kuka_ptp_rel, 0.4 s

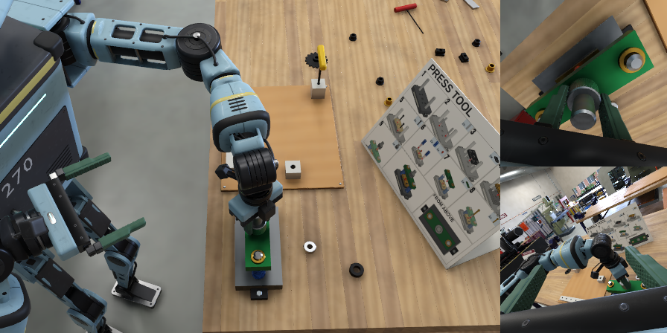R joints 62 31 -15 137 -114 68 37, 410 -86 454, 56 83 -9, 77 -55 -33, 110. L joints 103 18 -99 69 94 -82 24, 562 103 131, 1 -1 -100, 46 89 0, 41. Torso joints 501. Base. Camera 771 -382 1102, -24 52 -82, 93 38 -3

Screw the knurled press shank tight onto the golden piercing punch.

R: PTP_REL {A1 0.00, A2 -0.04, A3 -0.08, A4 0.01, A5 -0.08, A6 0.01, A7 0.04}
L: PTP_REL {A1 -0.33, A2 0.20, A3 0.49, A4 0.05, A5 -0.25, A6 -0.24, A7 -47.97}
L: GRIP(31.7)
